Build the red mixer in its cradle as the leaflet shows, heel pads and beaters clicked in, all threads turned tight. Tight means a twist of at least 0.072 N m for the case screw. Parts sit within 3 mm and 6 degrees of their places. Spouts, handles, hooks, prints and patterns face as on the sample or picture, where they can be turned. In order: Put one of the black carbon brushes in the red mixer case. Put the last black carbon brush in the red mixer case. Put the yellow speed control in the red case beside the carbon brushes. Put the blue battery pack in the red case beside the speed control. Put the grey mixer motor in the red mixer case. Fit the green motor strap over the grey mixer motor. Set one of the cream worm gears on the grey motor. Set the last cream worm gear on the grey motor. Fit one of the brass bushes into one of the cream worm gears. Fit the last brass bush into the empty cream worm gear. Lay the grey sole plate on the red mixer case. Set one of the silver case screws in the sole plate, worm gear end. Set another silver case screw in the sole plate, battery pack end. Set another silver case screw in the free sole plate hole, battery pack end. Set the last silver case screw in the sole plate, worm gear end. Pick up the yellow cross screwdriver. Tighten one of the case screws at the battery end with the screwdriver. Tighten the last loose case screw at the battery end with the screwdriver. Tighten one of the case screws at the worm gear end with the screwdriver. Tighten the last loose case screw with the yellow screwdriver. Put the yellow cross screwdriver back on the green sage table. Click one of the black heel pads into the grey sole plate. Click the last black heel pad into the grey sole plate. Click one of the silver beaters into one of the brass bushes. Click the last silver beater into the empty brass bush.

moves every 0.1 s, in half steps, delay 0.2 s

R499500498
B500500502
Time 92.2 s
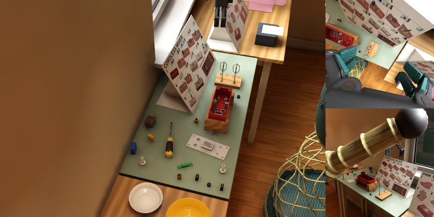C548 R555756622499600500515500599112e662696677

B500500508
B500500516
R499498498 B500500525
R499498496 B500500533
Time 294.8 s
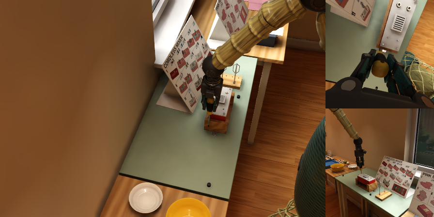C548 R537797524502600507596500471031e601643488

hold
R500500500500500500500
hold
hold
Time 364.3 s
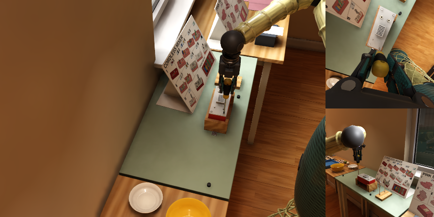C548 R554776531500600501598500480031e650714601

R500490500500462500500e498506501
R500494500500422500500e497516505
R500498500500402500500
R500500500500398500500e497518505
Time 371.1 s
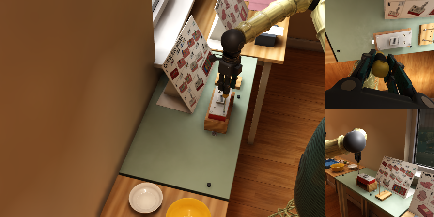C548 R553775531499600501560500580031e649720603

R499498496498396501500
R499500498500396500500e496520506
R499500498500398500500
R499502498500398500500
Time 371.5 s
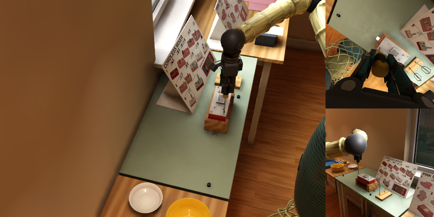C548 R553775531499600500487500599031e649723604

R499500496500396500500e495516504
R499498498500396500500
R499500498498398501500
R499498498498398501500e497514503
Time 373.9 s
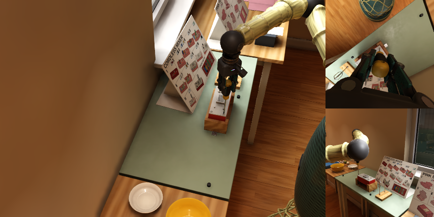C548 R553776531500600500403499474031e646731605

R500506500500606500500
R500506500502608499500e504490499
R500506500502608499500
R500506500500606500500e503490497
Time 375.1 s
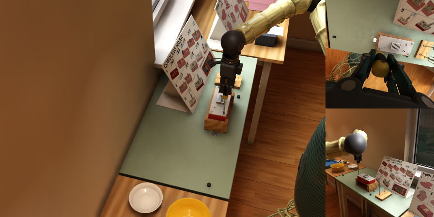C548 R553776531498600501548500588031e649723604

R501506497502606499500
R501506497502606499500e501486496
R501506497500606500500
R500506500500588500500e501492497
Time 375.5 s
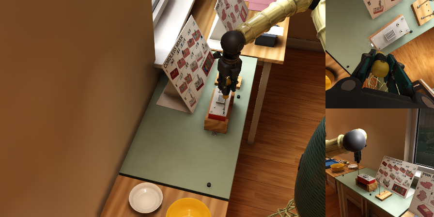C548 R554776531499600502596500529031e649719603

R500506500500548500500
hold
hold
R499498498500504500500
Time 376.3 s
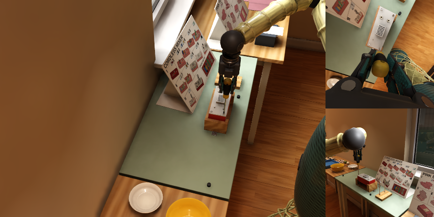C548 R554775531500600501599500489031e650717602

R498500501498398501500
R500500500499398498500e497516505
R499498498500396500500
R497500497500396500500e496518506
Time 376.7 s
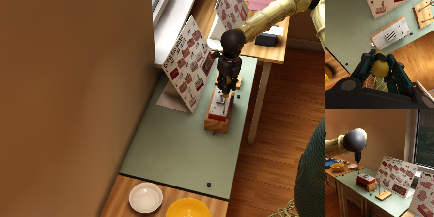C548 R553775531499600501586500552031e650719603

R497500497500398500500
R499500498500398500500e495516504
R499498498500396500500
R499498498498396501500e497516503
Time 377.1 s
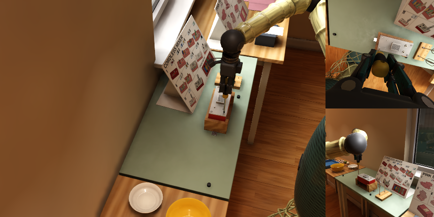C548 R553775531499600501526499597031e648723604

R499500496498398501500
R499500498500398500500e495516504
R499500498500396500500
R499500498500396500500e495516504
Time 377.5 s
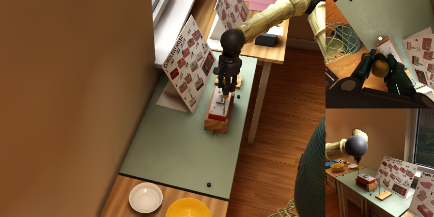C548 R553775531499600500451500587031e648726604

R501498497500398500500
R501498497500398500500e497512503
R501500497498396501500
R499500498498396501500e497516503
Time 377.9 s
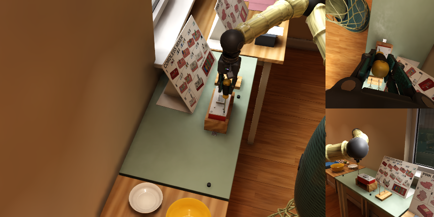C548 R553775531499600500404499529031e647729605

R499500498500398500500
R500500500500398500500e492518503
R501498497500398500500
R502500499500396500500
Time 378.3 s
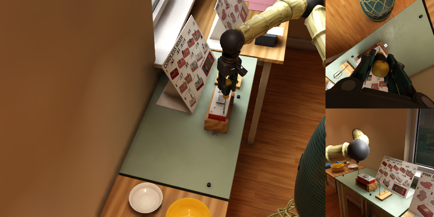C548 R553775531500600500416500446031e645732606

R502500499500396500500e496510501
R502500499498398501500
R500504500498420501500e499516503
R500512500500452500500
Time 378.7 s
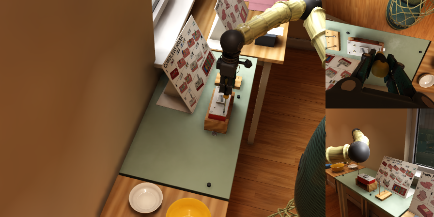C548 R554775531500600500468500405031e645734606

R499514498502508499500
R499508498502564499500e499494498
R499508498500596500500e501496497
R500506500500606500500e504494499
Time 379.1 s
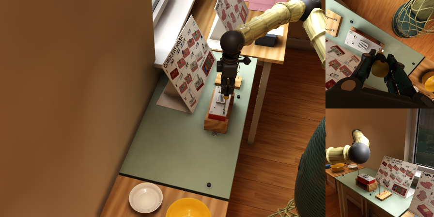C548 R554776531500600501484501401031e645736606

R499506498500606500500
R497506499500606500500e504492499
R497506499499606498500
R497506499499608498500
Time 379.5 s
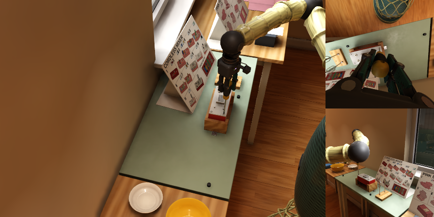C548 R554776531500600500421500439031e646734606

R500506500500608500500e506490498
R500506500500606500500
R500506500500606500500e503490497
R500506500501608497500
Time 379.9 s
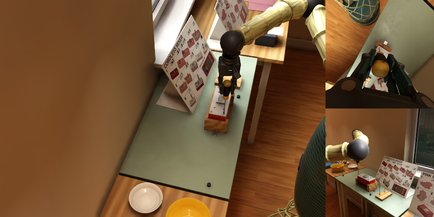C548 R553776531499600500401499513031e646731605

R500506500501608497500e501488497
R500506500500606500500
R502506499500606500500e501494497
R502506499499606498500
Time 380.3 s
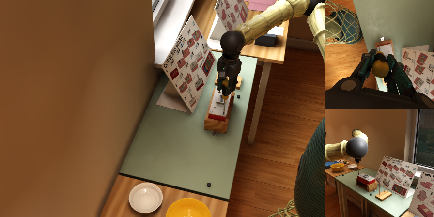C548 R553776531499600500439499579031e647728605

R500506500499606498500
R500506500499608498500e501488497
R502506499499608498500
R502506499499606498500e501490497
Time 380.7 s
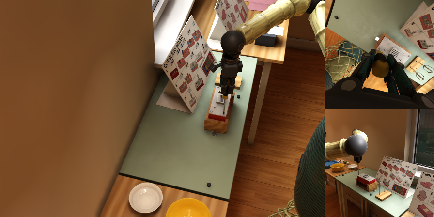C548 R553776531498600501521499598031e648725604

R501506497499606498500
R501506497499606498500e501488496
R501506497499608498500
R501506497500608500500e503488497
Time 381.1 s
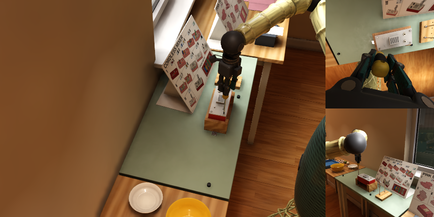C548 R553777531499600501578500563031e649722604

R501506497500606500500
R501506497500586500500e504492499
R500506500500546500500
R500506500498516501500
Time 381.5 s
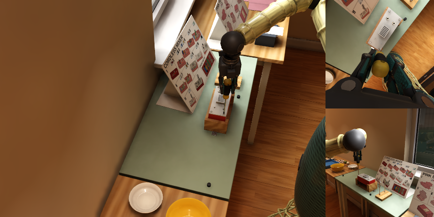C548 R554777531500600502600500491031e649718602

hold
hold
R499498498500504500500
R499492498500500500500
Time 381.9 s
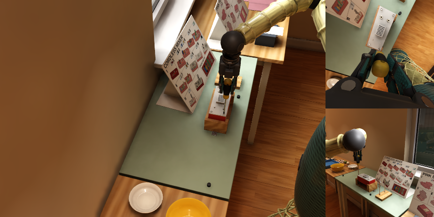C548 R554777531500600501598501479031e650718602

R500490500500462500500
R500494500500420500500e499512504
R499498498500402500500
R497500499499398498500e494518506
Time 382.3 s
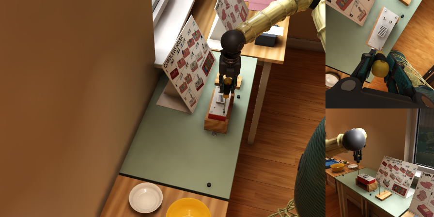C548 R554775531499600501600501507031e650719603

R497498499500398500500
R499500498498398501500e497516503
R499498498498396501500
R497500499500396500500e495516504
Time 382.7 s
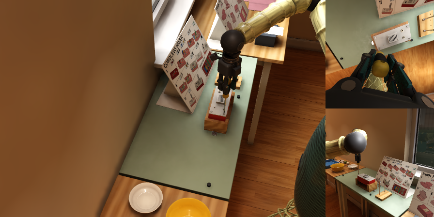C548 R553775531499600501574500567031e649721603

R497500497500398500500
R499500496500398500500e495514504
R499498498500396500500
R499498498500396500500e493520504
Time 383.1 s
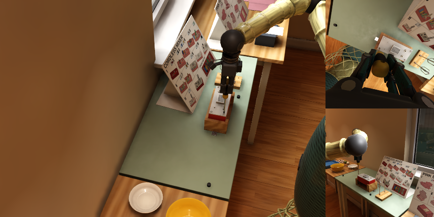C548 R553775531499600500507500600031e648724604

R499500496500398500500
R499502496500398500500
R501498497498396501500e499512503
R501498497498396501500
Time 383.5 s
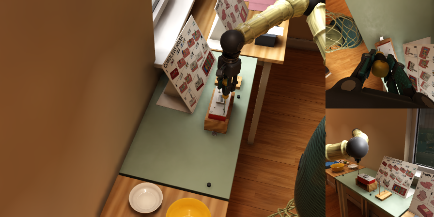C548 R553775531499600500429499570031e647728605

R501500497500398500500e495516504
R499500498500398500500
R499500498500396500500e494514502
R501498497500396500500
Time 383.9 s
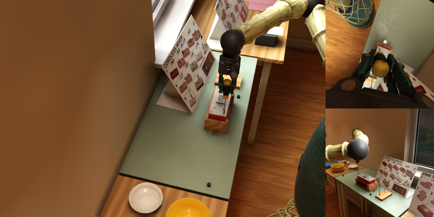C548 R553775531500600500400500501031e646731605

R504500499500398500500e497516503
R502498499498398501500
R500500500498396501500e496514501
R500500500500396500500
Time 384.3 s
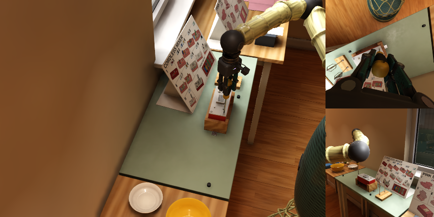C548 R554775530500600500421500438031e645733606

R500500500500398500500e494516502
R502504499500420500500
R500512500500452500500
R499512498500508500500
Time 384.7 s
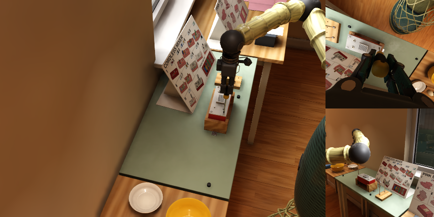C548 R554776531500600500484500401031e645736606

R499510498500564500500e502498499
R499508498500596500500e501496497
R497508499500606500500e504492499
R497508499500606500500e504490499
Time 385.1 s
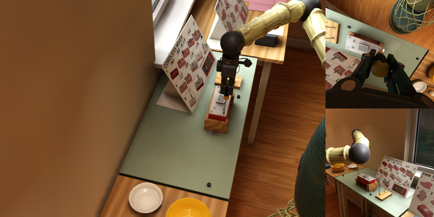C548 R554777531500600500458500409031e645736606

R499508498500606500500e506488498
R499508498500606500500e503490497
R497508499500608500500e504492499
R498508501499608498500e501492497
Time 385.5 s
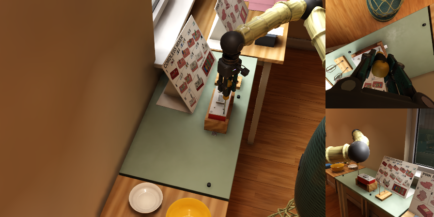C548 R553777530499600500410500456031e645734606

R498508501500606500500e504492499
R500508500500606500500e503490497
R500508500500608500500e506488498
R500508500499608498500e504492499
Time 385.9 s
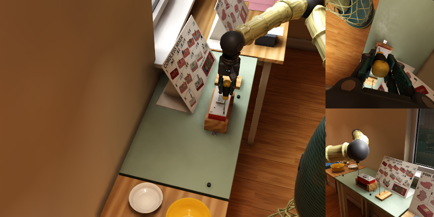C548 R553777531499600500405499532031e646732606

R500508500499606498500e501490497
R500508500499606498500e503488497
R500508500499606498500e503488497
R502508499499608498500e501492497
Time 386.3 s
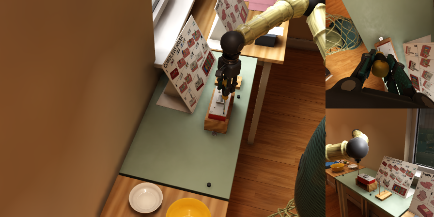C548 R553777531498600500455499589031e647729605

R502508499499608498500e504490499
R502508499499606498500e504488499
R502508499499606498500e501490497
R502508499499606498500e503488497
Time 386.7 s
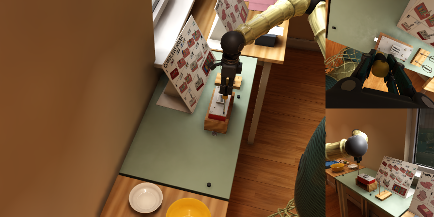C548 R553777531498600501540499592031e648725604

R502508499499606498500e503486497
R501508497500608500500e503486497
R501508497500608500500e503486497
R501508497499606498500e503486497
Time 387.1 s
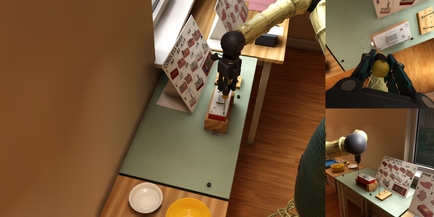C548 R553777531499600502589500546031e649723604

R502508499498586501500e503494497
R502508499498546501500
R500508500498516501500
hold
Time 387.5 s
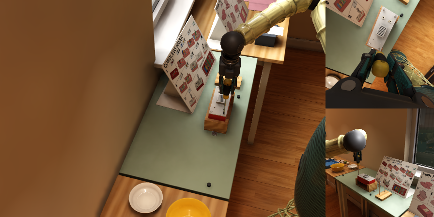C548 R554777531500600502598501482031e649719603

hold
R499498498500504500500
R502492499500500500500
R500490500498462501500
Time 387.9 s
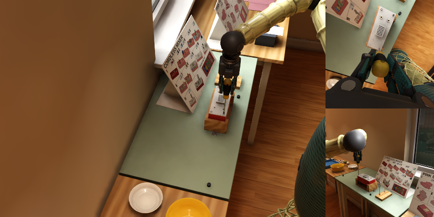C548 R554777531500600502598500479031e649719603

R499492498498420501500e499510503
R497498499500402500500e493516504
R497500499500398500500
R497500499500398500500e495516504
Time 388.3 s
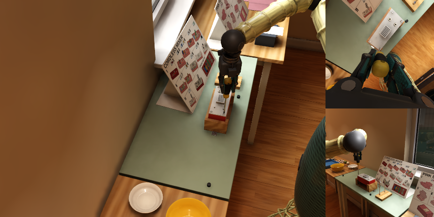C548 R554775531499600501599501516031e650720603

R499498498500398500500
R499500498500396500500e495516504
R497498497500396500500
R497500497500398500500e495514504
